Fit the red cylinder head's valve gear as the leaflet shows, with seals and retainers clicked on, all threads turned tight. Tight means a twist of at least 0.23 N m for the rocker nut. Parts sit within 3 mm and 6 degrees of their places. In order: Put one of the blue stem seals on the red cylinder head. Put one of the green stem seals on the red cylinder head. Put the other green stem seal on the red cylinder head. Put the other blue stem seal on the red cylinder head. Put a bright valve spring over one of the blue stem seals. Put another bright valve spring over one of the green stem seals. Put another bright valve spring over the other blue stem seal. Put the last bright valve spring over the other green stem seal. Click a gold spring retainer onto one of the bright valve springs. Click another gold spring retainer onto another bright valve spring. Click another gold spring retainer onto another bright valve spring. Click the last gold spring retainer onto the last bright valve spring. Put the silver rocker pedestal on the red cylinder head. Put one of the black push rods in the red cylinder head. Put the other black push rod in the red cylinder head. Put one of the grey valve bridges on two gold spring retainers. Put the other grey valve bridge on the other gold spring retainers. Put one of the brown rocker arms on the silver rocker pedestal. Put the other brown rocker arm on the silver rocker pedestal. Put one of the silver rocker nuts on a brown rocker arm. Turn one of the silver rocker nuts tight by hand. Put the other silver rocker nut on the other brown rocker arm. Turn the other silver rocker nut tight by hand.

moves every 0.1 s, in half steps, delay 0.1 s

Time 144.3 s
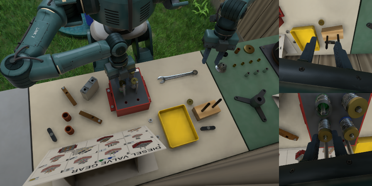C565 R493690350508598484590500543028e419633328 L577665363497597474600500492039e623628436

R500494500
hold
hold
hold
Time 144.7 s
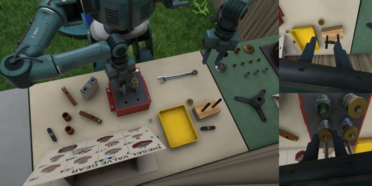C565 R493690350508599485590500543028e419632328 L577665362497597474600500492039e623627436

R501494498499500502510
hold
R499496502
R499500502500500500500
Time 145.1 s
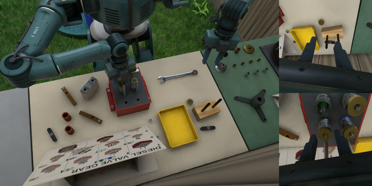C565 R493689350507599485590500543038e419631328 L577664362497597474600500492039e623627436

R498494499
R488460492500498500500
R471428485500496500500
R444430471500492500500
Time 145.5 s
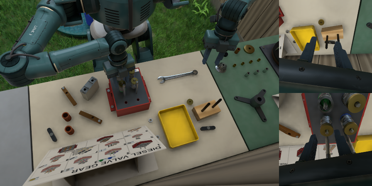C565 R490681348507599485590500544038e415627329 L577665362497597474600501492039e623627436

R419450457500490500500
R405466449500490500500
R400470450502490501500
R402472450502490501500
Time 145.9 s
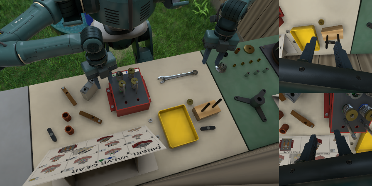C565 R474672339509598485587500550038e397626337 L577665362497597474600501492039e623627436

R405472449500490500500
R405470449499488502500
R412470453499490502500
R445480469500494500500
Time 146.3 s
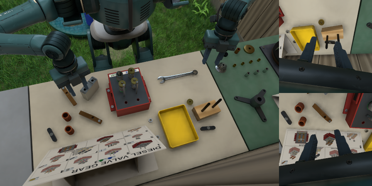C565 R451665327510599486582500557038e375628356 L577665362497597474600501492039e623627436

hold
hold
R502502501
hold
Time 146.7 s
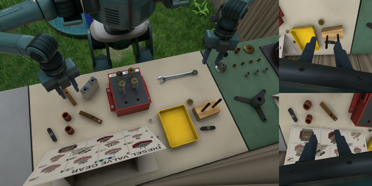C565 R449664325510599486581500558038e374629358 L577665362497597474600501492039e623627436

B498496500
B494488500
B491480500
B489474500
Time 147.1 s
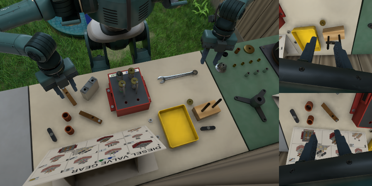C565 R446664326510599486581500558038e371629358 L574665363497597474600501492039e621627436

R498500499 B487470500
B486468501
B486469501
B487472500
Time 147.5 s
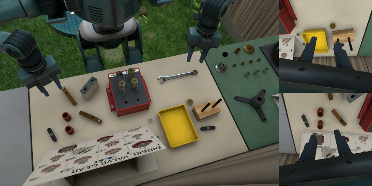C565 R430664328510599486581500558038e355629360 L558665365497597474600500492039e604627439

B490477500
B493484500
B497492500
hold
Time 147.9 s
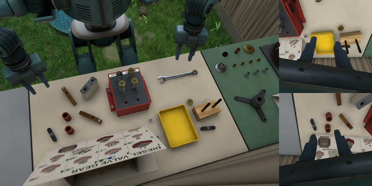C565 R422664329510599486581500558038e347629361 L550664366498597474600500492039e597627440

hold
hold
hold
hold
hold
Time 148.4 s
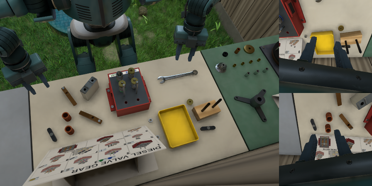C565 R422664329510599486581500558038e347629361 L551665366497597474600500492039e596627439

R521530521503488503540 L516536482502500501513
R539562543507478506540 L531570465504500499500
R549576552510474509540 L540588458506500500500
R549574552510472509540 L540586456504500499500
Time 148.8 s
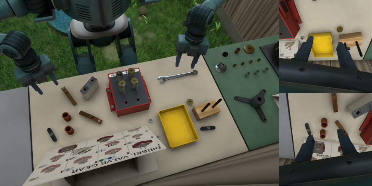C565 R429675336508599491573500568060e351631356 L556676360497597477600501492052e596630437

R547574552508472507540 L538586457502500499500
R548574550508474507540 L538586457502500499500
R547574552508474509532e558524451 L540586458504500499500
R545568547506474508500 L540584458504500499500e495516461
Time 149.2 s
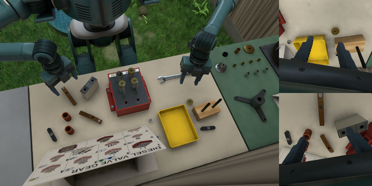C565 R439691347502600499558500581096e362636346 L564695351498598480600501492052e596634431

R527542529503484505500 L537580459502500499500e494510458
R509514511501494502500 L532570464502500499500e492516462
L521548477502500499500e495516475
L510524488
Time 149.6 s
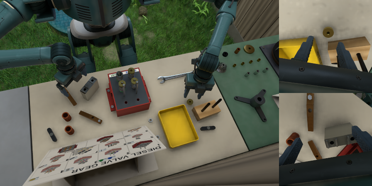C565 R442696351499600500552500585110e367638342 L570709344498598483600500492052e595637424

L504508495
hold
hold
hold
L500526500
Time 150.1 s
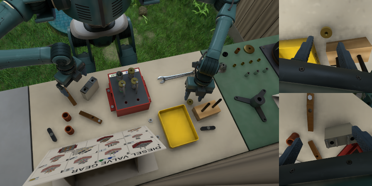C565 R442696351500600500552500585110e367638342 L571710343498598483600500492052e595638423

L500550500
L500552500
L501536498
L500518500
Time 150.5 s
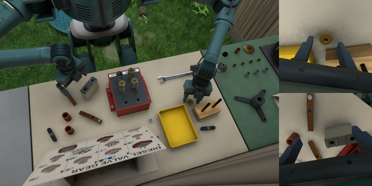C565 R442696351500600500552500585110e367638342 L571718343498598483600500492052e594640421

hold
hold
L500500500500500500465
hold
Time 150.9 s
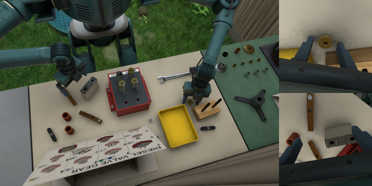C565 R442696351500600500552500585110e367638342 L571721343498598483600500492052e594641421

hold
hold
hold
hold
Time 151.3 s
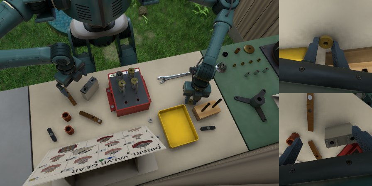C565 R442696351500600500552500585110e367638342 L571721343498598483600500492029e594641421

L500492500
L500454500
L496414501
L471404508500498500500
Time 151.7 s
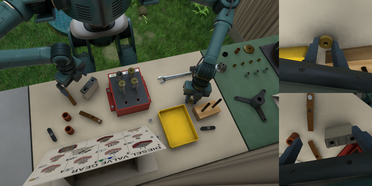C565 R442696351500600500552500585110e367638342 L571714343498598482600500492028e595638423

L444418515500494500500
L420436518502494501500e500474487
L407448518502494501500
L402456521500494500500
